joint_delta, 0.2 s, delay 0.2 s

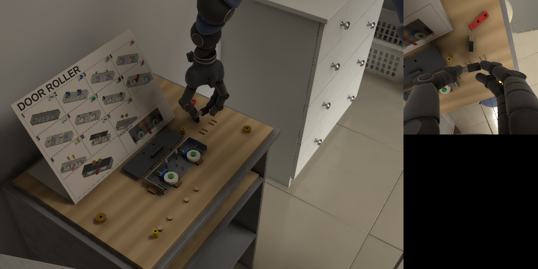R joints 3 138 -57 123 -27 16 -63, 294 -787 98, -2 -5 -100, -98 18 1, 31, tips 0 -28 176, 15 28 179, -15 22 177. Torso joints 625. Base. Camera 956 56 1023, -44 -57 -69, -79 61 0

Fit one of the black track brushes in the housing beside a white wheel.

R495485563524435474161485t500504499i500493499m500500500 B500500500
